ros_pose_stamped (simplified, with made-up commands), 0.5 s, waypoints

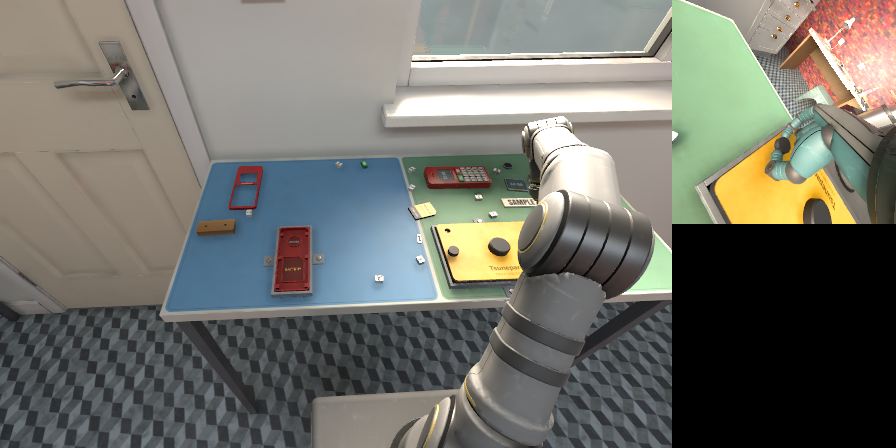R 382 -273 822, 0 0 -100, -95 -32 0, 11, tips 15 22 91, 16 54 92, 6 38 53. Base. Head -3 48. Camera 19 154 1327, 67 -4 -74, -5 -100 0
pose: {position: {x: 0.3819, y: -0.2730, z: 0.8220}, orientation: {x: -0.813, y: 0.582, z: 0.001, w: 0.002}}
gripper: {position: 0.0112}
thumb: {thumb_x: 0.0154, thumb_y: 0.0221, thumb_z: 0.0907}
index: {index_x: 0.0158, index_y: 0.0542, index_z: 0.0919}
middle: {middle_x: 0.0057, middle_y: 0.0375, middle_z: 0.0529}
base: {forward: 0.0000, left: 0.0000, turn_left: 0.000}
head: {pan: -0.053, tilt: 0.839}

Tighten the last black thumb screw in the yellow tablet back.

pose: {position: {x: 0.3825, y: -0.2738, z: 0.8224}, orientation: {x: -1.000, y: -0.009, z: 0.002, w: 0.002}}
gripper: {position: 0.0120}
thumb: {thumb_x: 0.0148, thumb_y: 0.0225, thumb_z: 0.0904}
index: {index_x: 0.0148, index_y: 0.0562, index_z: 0.0911}
middle: {middle_x: 0.0057, middle_y: 0.0375, middle_z: 0.0579}
base: {forward: -0.0001, left: 0.0000, turn_left: 0.000}
head: {pan: -0.056, tilt: 0.839}
